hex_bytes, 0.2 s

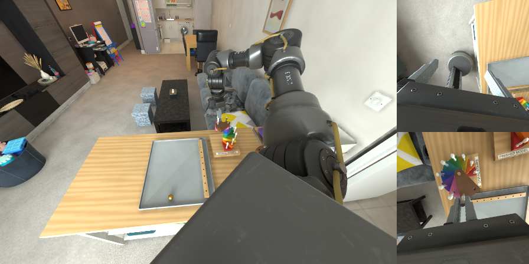R 120 466 610, 16 99 3, 14 0 -99, 11. L -495 326 -10, 0 100 0, 32 0 95, 110. Base. Head -45 45. Camera 755, 0 71 71, 100 0 0

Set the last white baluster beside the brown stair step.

7F47FE839800800800FFF800800800800800800000800800800800800
